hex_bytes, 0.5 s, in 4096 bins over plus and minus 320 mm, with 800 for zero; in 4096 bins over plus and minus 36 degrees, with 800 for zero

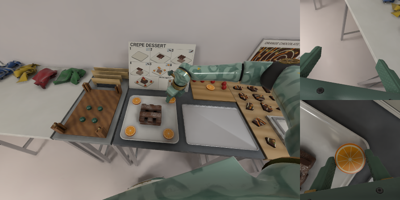R 130 495 429, -11 98 14, 78 0 63, 55. L -668 177 -62, -63 65 43, 57 1 82, 102. Base. Head -15 50. Camera 549, 0 77 64, 100 0 0

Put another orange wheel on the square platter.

7F47A78A88038027DC82C80080080080080080011E800800800800800
